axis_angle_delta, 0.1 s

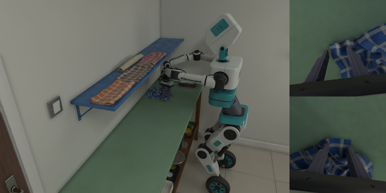R 594 -153 24, 0 0 -100, -93 37 0, 46. L 531 7 26, -1 0 -100, 96 -26 -1, 48. Base. Camera -184 1813 999, 41 -79 -44, -89 -45 -4

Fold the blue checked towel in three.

right position: 0.0 -0.1 -0.5; rotation: -0.32 0.93 -0.19 0.3; gripper: 4.6
left position: 0.2 -0.1 -0.6; rotation: 0.04 -0.98 -0.21 0.2
base: 0.0 0.0 0.0
